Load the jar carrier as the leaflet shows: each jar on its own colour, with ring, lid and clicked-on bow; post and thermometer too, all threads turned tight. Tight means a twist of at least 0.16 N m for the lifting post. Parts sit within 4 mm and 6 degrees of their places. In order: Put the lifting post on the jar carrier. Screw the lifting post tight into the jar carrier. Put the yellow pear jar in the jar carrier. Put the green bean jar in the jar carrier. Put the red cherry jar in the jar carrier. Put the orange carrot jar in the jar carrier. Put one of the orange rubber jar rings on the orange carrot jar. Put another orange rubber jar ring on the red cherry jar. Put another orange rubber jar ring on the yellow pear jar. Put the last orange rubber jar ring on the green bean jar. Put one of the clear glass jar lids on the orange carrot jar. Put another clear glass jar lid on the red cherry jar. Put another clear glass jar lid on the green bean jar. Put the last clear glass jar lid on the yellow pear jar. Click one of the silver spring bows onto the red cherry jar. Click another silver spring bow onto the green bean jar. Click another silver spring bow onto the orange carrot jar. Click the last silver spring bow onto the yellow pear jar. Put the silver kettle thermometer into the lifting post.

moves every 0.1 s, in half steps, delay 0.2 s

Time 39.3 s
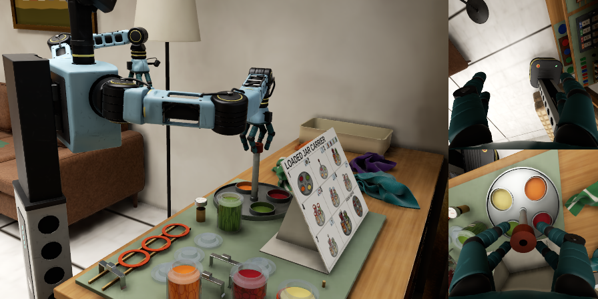C518 R530600569500600500566500575040t519472631i519528631m481528631r481472631e504557497 L417575663500600500557500418112t519566631i519434631m481434631r481566631e342535663

R498498498500350500500
R500500498500350500500
R500500498500348500500
R500500498500348500500e500496502
R498498498500348498500
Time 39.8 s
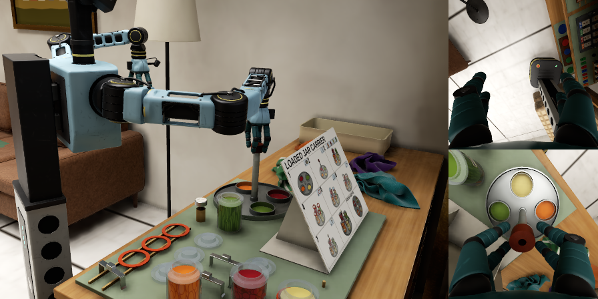C518 R530600569500600501468499595040t519472631i519528631m481528631r481472631e504556497 L417575663500600500557500418112t519566631i519434631m481434631r481566631e342535663

R498498498500350498500
R498498498500350498500
R500498498500350500500t500502500i500498500m500497500r500502500e500496502
R500500498500348500500t500512500i500488500m500488500r500512500
R500500498500350500500m500488500
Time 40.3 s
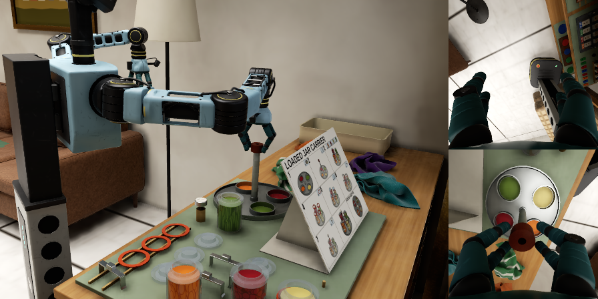C518 R530600569500600500402500520040t519472631i519528631m481528631r481472631e504556497 L417575663500600500557500418112t519566631i519434631m481434631r481566631e342535663

R498498498500382498500t500502499i500497499m500496499r500502499
R498498498500428498500t500507496i500487495m500486494r500513495
Rt500518491i500471485m500472485r500528486
R498498498t500527487i500461476m500462476r500538477
Rt499519492i500471484m500473485r500528485
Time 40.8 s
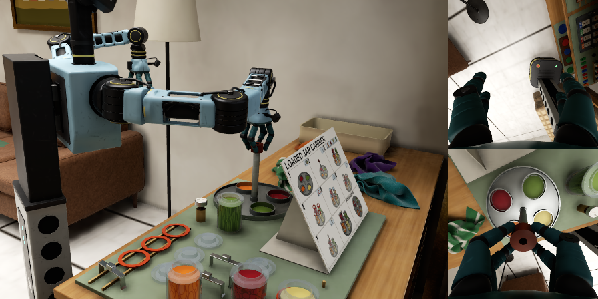C518 R530600569500600500424500435022t519481630i519519630m481517630r481481630e504556497 L417575663500600500557500418112t519566631i519434631m481434631r481566631e342535663

Rt499516493i500473486m500476487r500524487
hold
hold
R498494498r500525487
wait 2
R498494498500546500500i500471484m500474485r500527485
R498494498500592500500t499519491i500467481m500470482r500530482e501496504
R498494498500630500500t499522489i500464477m500467478r500534478
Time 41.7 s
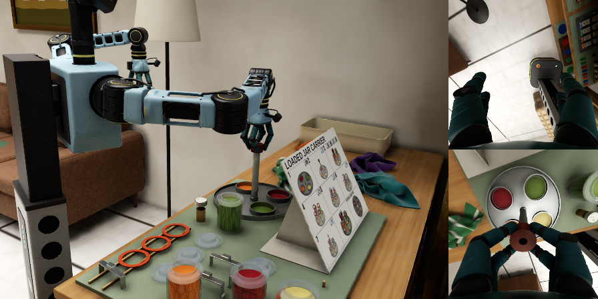C518 R530600569500600500426500433017t520484629i519517630m481514629r481485629e504556497 L417575663500600500557500418112t519566631i519434631m481434631r481566631e342535663

R498494498502644500500t499523488i500463475m500466477r500535476
R498494498502650500500
R496494499500650500500e501498504
R495494497500650500500
R495494497500650500500
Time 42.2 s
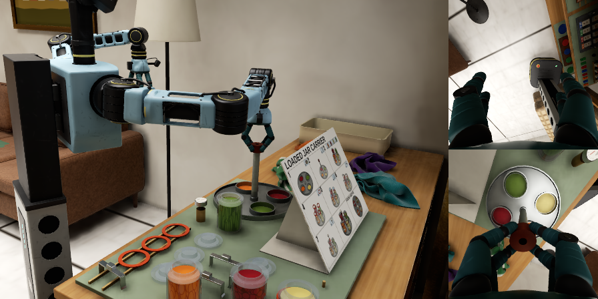C518 R530601569500600500401500515016t520484629i519516629m481513629r481485629e504556497 L417575663500600500557500418112t519566631i519434631m481434631r481566631e342535663

R495494497500650500500
R495494497500650500500e501498504
R493494497500650500500
R493494497500650500500
R494494499500652500500
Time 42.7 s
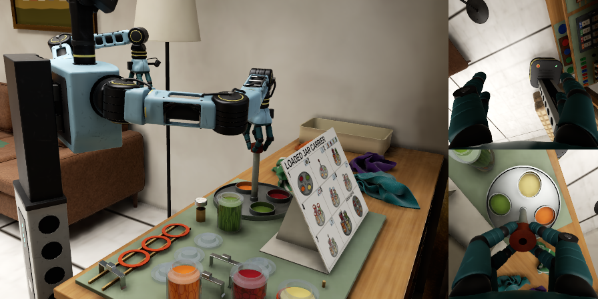C518 R531601569500600500462500593016t520484629i519516629m481513629r481485629e504556497 L418575663500600500557500418112t519566631i519434631m481434631r481566631e342535663

R494494499502652500500
R494494499502650500500e500496500
R494494499502650500500
R494494501500650500500
R494494501500650500500
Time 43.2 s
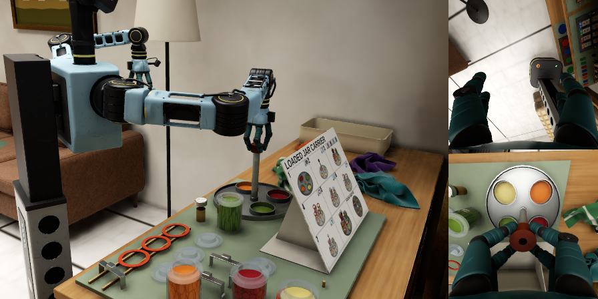C518 R531601568500600500561500579016t520484629i519516629m481513629r481485629e504557497 L418575663500600500557500418112t519566631i519434631m481434631r481566631e342535663

R494494501500650500500
R494494501502650500500i501463475m501466477r501535475
R494494501502650500500e500502502
R494494501500650500500
R496494503500650500500
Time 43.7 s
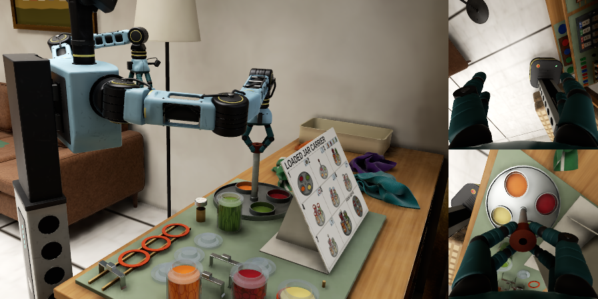C518 R530601568500600500599500487016t520484629i519516629m481513629r481485629e504557497 L417575663500600500557500418112t519566631i519434631m481434631r481566631e342535663

R496494503500650500500e501498508
R496494503500650500500
R496494503500644500500t499517492i501470483m501473484r501528483
R496494501500608500500t499506498i500489496m500490496r500510496
R498494500500556500500t500499500i500501500m500501500r500499500
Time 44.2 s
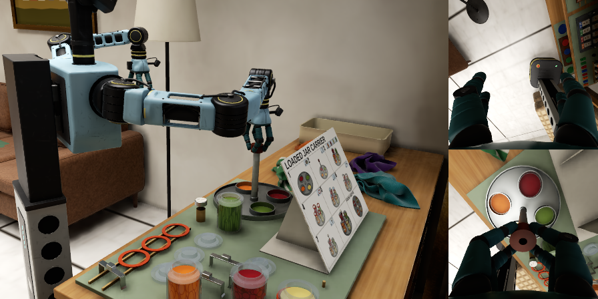C518 R530601568500600500539500408016t520484629i519516629m481513629r481485629e504558497 L417575663500600500557500418112t519566631i519434631m481434631r481566631e342535663

R498494500500480500500t500497500i500503500m500503500r500497500
R498496500500416500500t500496500i500504500m500504500r500496500e500492502
R498498498502374500500t499491501i500508500m500510500r500491501
R498498498502356500500t499489502i500508501m500512501r500491502
R500500498500352500500t499493502i500507501m500512501
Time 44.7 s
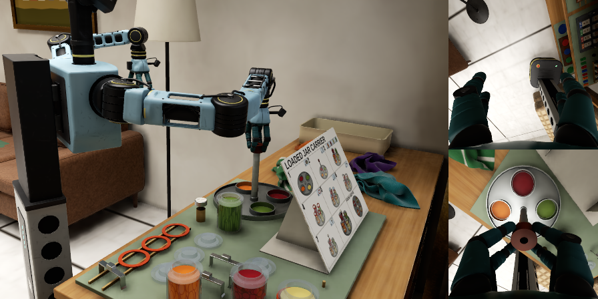C518 R530600569500600500530500405026t520480629i519522630m481518630r481481629e504558498 L417575663500600500557500418112t519566631i519434631m481434631r481566631e342535663

R500500498500350500500i500503501m500505501r500496501
R500500498500348500500m500501500e500496502
R498498498500348500500i500499500
R498498498500348500500m500499500r500499500
R498498498500350500500
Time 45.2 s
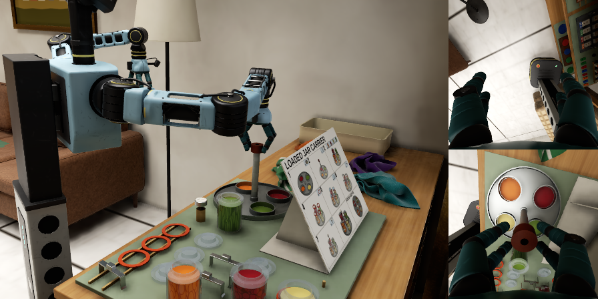C518 R530600569500600500597500477041t519471631i519529631m481529631r481473631e504557497 L417575663500600500557500418112t519566631i519434631m481434631r481566631e342535663

R500500498500350500500
R500500498500350500500e500496500
R500500498500348500500
R498498498500348500500
R498498498500348500500
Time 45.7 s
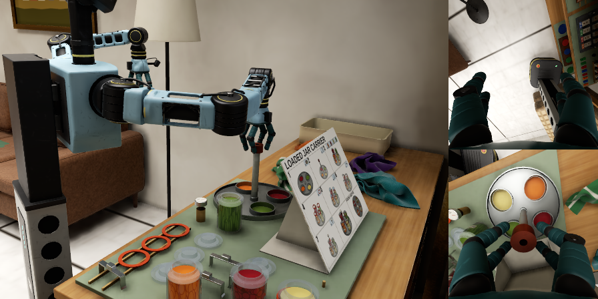C518 R530600569500600500569500573040t519471631i519528631m481528631r481472631e504557497 L417575663500600500557500418112t519566631i519434631m481434631r481566631e342535663

R498498498500350500500e500496500
R500500498500350500500
R500498498500350500500
R500498498500348500500
R498498498500348500500e500496502
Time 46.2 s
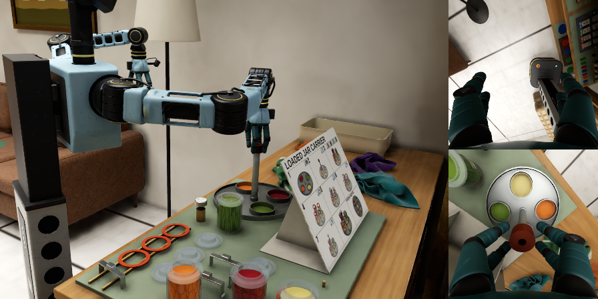C518 R530600569500600500471500596040t519472631i519528631m481528631r481472631e504556497 L417575663500600500557500418112t519566631i519434631m481434631r481566631e342535663

R498500498500348500500
R498500498500350500500
R499500496500350498500
R500498498500350498500t500506500i500494500m500495500r500506500
R500498498500350498500t500513500i500488500m500489500r500512500e500496500
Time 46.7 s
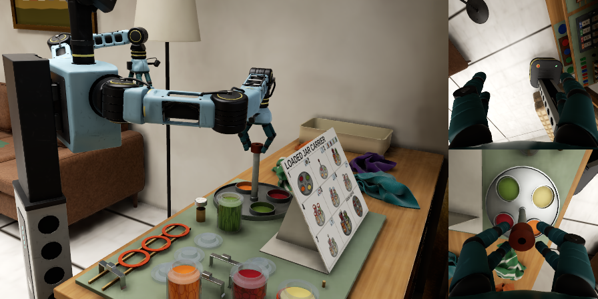C518 R530600569500600500403500523040t519472631i519528631m481528631r481472631e504556497 L417575663500600500557500418112t519566631i519434631m481434631r481566631e342535663

R498498498500356500500i500488500m500488500
R498498498500396500500t500504499i500494499m500495499r500506499
R498498498500440500500t500511495i500482492m500483493r500518492
Rt500521489i500468482m500470483r500532482
Rt499518491i500472485m500474486r500528484
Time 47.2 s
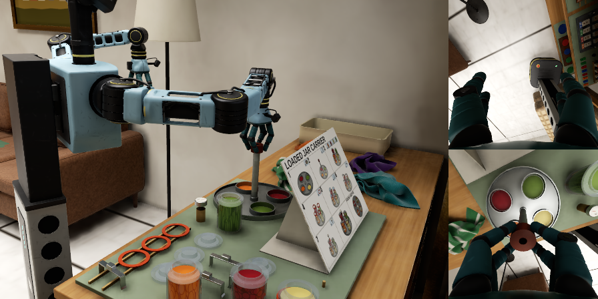C518 R530600569500600500423500436020t519482631i519518631m481518630r481482631e504556497 L417575663500600500557500418112t519566631i519434631m481434631r481566631e342535663

Rm500476488r500526486
Rm500476488r500526486
R496496499500524500500t499517492i500471484m500474486r500528484
R496496499500568500500t499516492i500473485m500475487r500527485
R496496499500612500500t499517492i500472484m500474486r500528484e500498502
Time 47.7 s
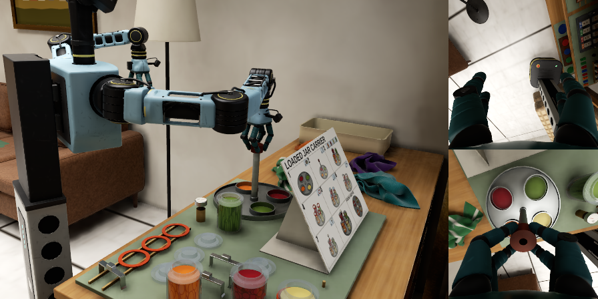C518 R530601569500600500427500432015t519485629i519516630m481515629r481485629e504556497 L417575663500600500557500418112t519566631i519434631m481434631r481566631e342535663

R496496499500638500500t499520490i500468481m500470483r500532481
R496496499500648500500t499523488i500465477m500467479r500535477
R496496499500648500500t499524487i500463475m500465477r500537475
R496496499500648500500i500464476e500498502
R496496499500650500500
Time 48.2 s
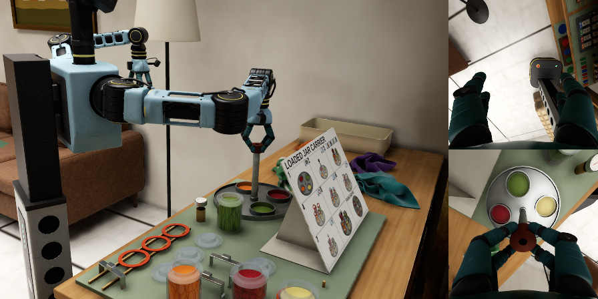C518 R530601569500600500400500503014t519485629i519515629m481515629r481485629e504556497 L417575663500600500557500418112t519566631i519434631m481434631r481566631e342535663

R496496499500650500500
R496496499500650500500
R496496499500650500500
R496496499500650500500e501498504
R496496499500650500500
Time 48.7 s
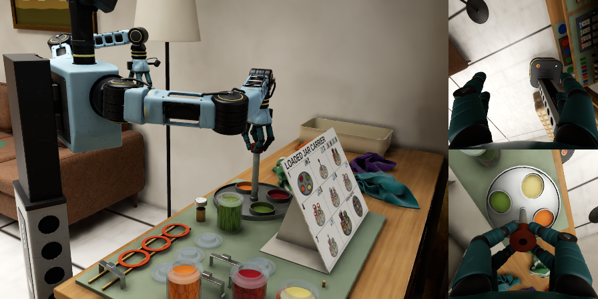C518 R530601569500600500452500588014t519485629i519515629m481515629r481485629e504556497 L417575663500600500557500418112t519566631i519434631m481434631r481566631e342535663

R496496499500650500500
R496496499500648502500
R496496499500648502500
R496496499500638500500e501498504
R496496499500616500500
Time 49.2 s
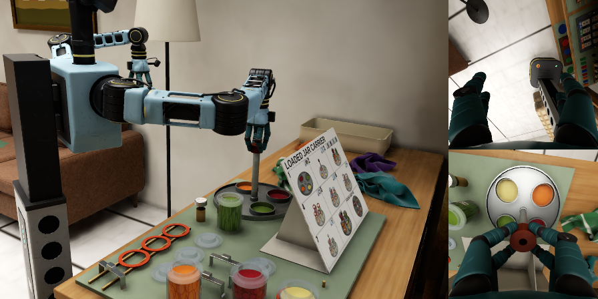C518 R530601569500600500551500586014t519485629i519515629m481515629r481485629e504557497 L417575663500600500557500418112t519566631i519434631m481434631r481566631e342535663

R494496499500596500500
R496496501502582500500
R496496501502578500500
R496496501502576500500
R496496501500576500500
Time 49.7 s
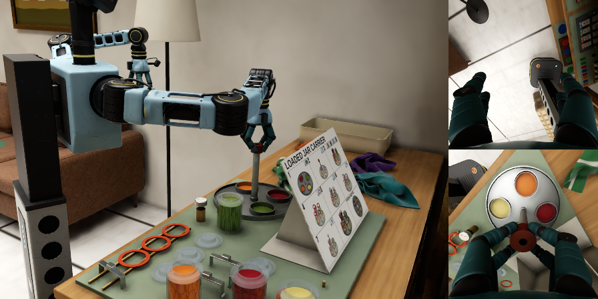C518 R530601568500600500596500528014t519485629i519515629m481515629r481485629e504557497 L417575663500600500557500418112t519566631i519434631m481434631r481566631e342535663

R496496501500576500500
R496496501500576500500
R496496501502576500500e500498500
R496496501502576500500
R496496501502576500500
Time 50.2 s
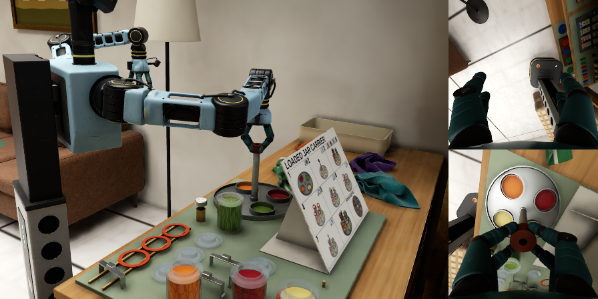C518 R530601568500600500597500476014t519485629i519515629m481515629r481485629e504558497 L417575663500600500557500418112t519566631i519434631m481434631r481566631e342535663

R498498498500496500500
hold
R498498498
Rt499522488i501463474m501465477
hold
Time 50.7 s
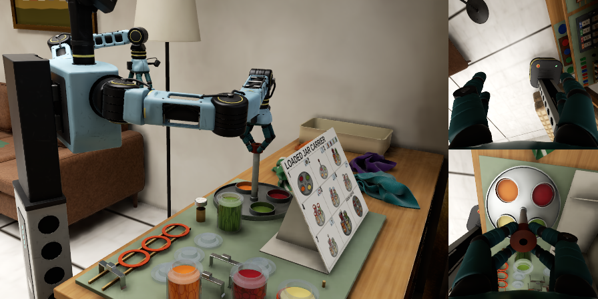C518 R530601568500600500592500460014t520486629i519516629m481515629r481485629e504558497 L417575663500600500557500418112t519566631i519434631m481434631r481566631e342535663

Rt499519491i501467480m501469482r501532480
Rt499508497i500485494m500486494r500515494
Rt500499500i500501500m500501500r500499500
Rt500497500i500503500m500503500r500498500
Rt500496500i500504500m500504500r500496500
Rt499491501i500508500m500509501r500490500
Rt499489502i500510501m500511502r500488501
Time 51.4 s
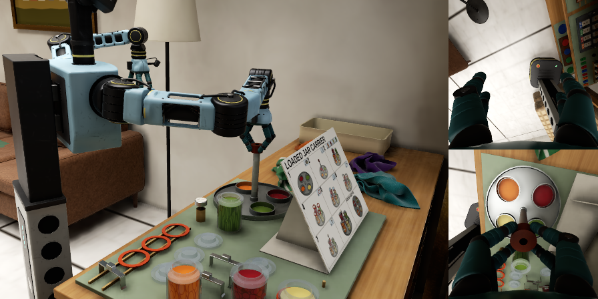C518 R530601568500600500593500463019t520483629i519519630m481517629r481483630e504558497 L417575663500600500557500418112t519566631i519434631m481434631r481566631e342535663

Rt499492502i500508501m500510502r500492501
Ri500504501m500504501
Ri500501500
hold
hold
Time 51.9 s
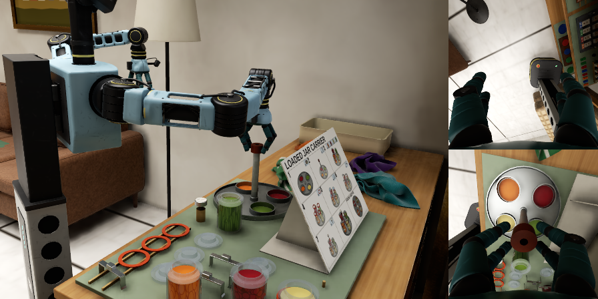C518 R530601569500600500593500463040t519472631i519528631m481528631r481472631e504558497 L417575663500600500557500418112t519566631i519434631m481434631r481566631e342535663

hold
hold
R500500498
R500502498
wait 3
R498480498t500496500i500503500m500503500r500496500
R497460492500498500500t500484500i500515500m500515500r500484500
R487444474500496500500t500478500i500522500m500522500r500477500
R478444447500494500500i500519500m500519500r500481500
